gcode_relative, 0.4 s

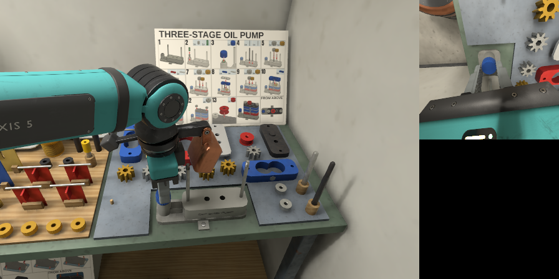R 545 -15 71, 0 0 -100, 46 89 0, 29. Camera 337 -333 512, 57 53 -63, 71 -70 5

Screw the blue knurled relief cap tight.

G91 G1 X0.0 Y0.4 Z-0.1 A0.0 B0.0 C-46.4 S21.3
